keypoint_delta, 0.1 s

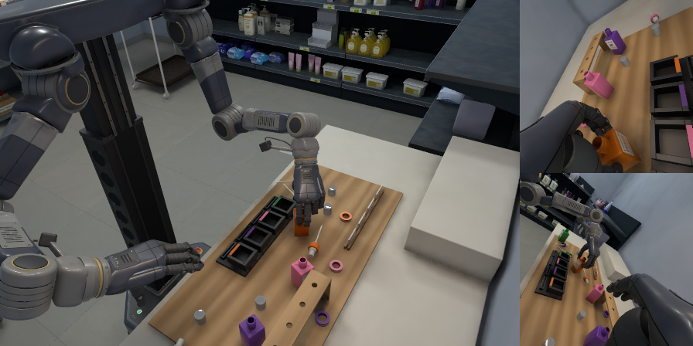R -198 573 418, 28 94 21, 75 -34 56, 96, tips 15 -12 123, 21 106 124, 4 106 125, -13 107 122, -28 104 102. L 75 726 721, 0 100 0, -3 0 100, 41, tips 15 -18 124, 23 -74 126, 6 -75 125, -10 -40 66, -21 -39 60. Base. Camera 803, -3 63 78, 100 5 0

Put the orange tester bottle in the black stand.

R500500500t500500500 L500500500500499492500499508t500496500i500506500m501505500r500500500l500500500 B500500500
